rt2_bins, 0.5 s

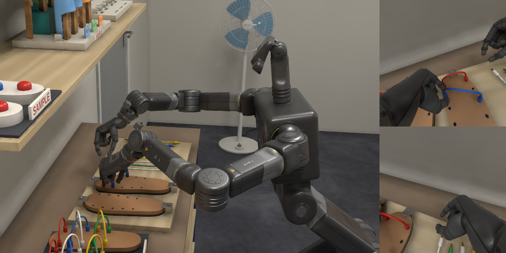R 666 -70 86, 7 46 -88, 99 -15 0, 10, tips 15 29 124, 15 64 126, 7 44 74, -10 40 66, -22 40 59. L 622 108 66, 0 -34 -94, -100 1 0, 10, tips 15 -29 124, 15 -65 125, 6 -44 74, -10 -40 65, -22 -39 59. Base. Camera 469 1746 911, -6 -93 -37, -100 5 3

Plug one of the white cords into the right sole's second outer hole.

0 126 128 131 113 118 149 229 128 128 128 128 128 128 128 128 128 128 128 128 128 128 128 125 134 146 127 128 127 229 128 128 128 128 129 128 128 128 128 128 128 128 128 128 128 128 128 128
